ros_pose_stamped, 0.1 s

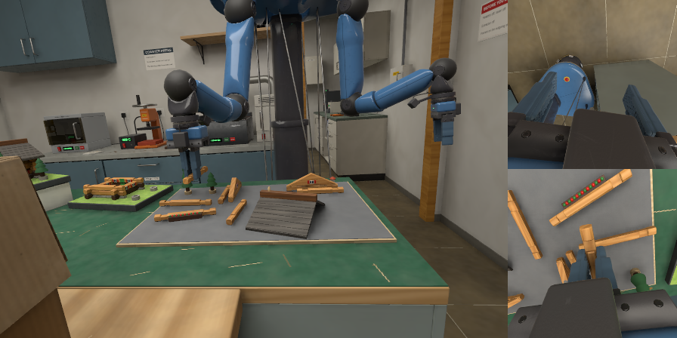R 473 -410 104, 0 1 -100, -33 -95 -1, 13. L 352 406 110, 7 5 -100, 88 -47 4, 94. Base. Camera 1175 -317 271, -97 9 -23, 11 99 -7
right_pose: {position: {x: 0.4726, y: -0.4101, z: 0.1043}, orientation: {x: -0.986, y: 0.166, z: -0.001, w: 0.005}}
right_gripper: {position: 0.0131}
left_pose: {position: {x: 0.3517, y: 0.4057, z: 0.1098}, orientation: {x: -0.856, y: -0.515, z: -0.042, w: 0.003}}
left_gripper: {position: 0.0940}
base: {forward: 0.0000, left: 0.0000, turn_left: 0.000}

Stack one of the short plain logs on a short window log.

right_pose: {position: {x: 0.4521, y: -0.4590, z: 0.1050}, orientation: {x: -0.985, y: 0.170, z: -0.003, w: -0.001}}
right_gripper: {position: 0.0000}
left_pose: {position: {x: 0.3517, y: 0.4055, z: 0.1096}, orientation: {x: -0.856, y: -0.515, z: -0.043, w: 0.003}}
base: {forward: 0.0002, left: -0.0001, turn_left: 0.000}
